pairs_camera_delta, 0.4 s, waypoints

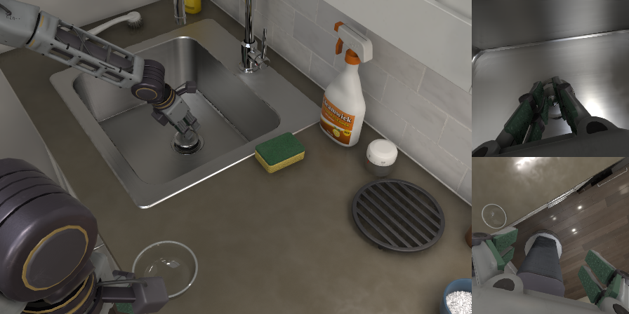R -142 206 507, 0 69 73, -19 71 -67, 112. L -130 -82 1371, 32 41 85, 70 50 -50, 19. Camera 1737, 0 -69 -73

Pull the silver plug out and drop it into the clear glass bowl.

R: position x=-1 y=+0 z=-1 rotation rx=+0.1 ry=+0.1 rz=-0.1 | L: position x=+6 y=-6 z=-163 rotation rx=+0.4 ry=+3.4 rz=+3.8 grip=-19
